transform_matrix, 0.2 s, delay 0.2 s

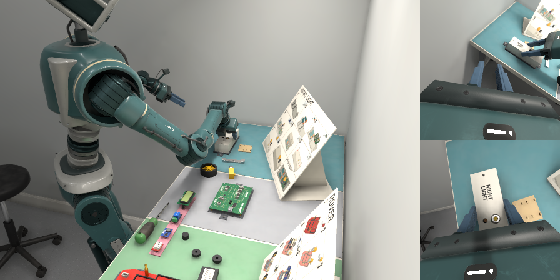R 570 71 43, 43 42 -80, 70 -71 0, 57. L 457 295 139, 77 -29 -57, -34 -94 2, 27. Base. Camera -122 -1173 732, 39 80 -45, 90 -44 -1
right matrix: 0.572 0.701 0.426 0.570 0.563 -0.713 0.417 0.071 0.596 0.001 -0.803 0.043; gripper: 0.057
left matrix: 0.542 -0.337 0.770 0.457 -0.176 -0.941 -0.288 0.295 0.822 0.020 -0.570 0.139; gripper: 0.027
base: 0.000 0.000 0.000

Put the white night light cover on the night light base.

right matrix: 0.572 0.701 0.426 0.570 0.563 -0.713 0.417 0.072 0.596 0.001 -0.803 0.042; gripper: 0.067
left matrix: 0.542 -0.337 0.770 0.457 -0.177 -0.941 -0.288 0.295 0.822 0.020 -0.570 0.139
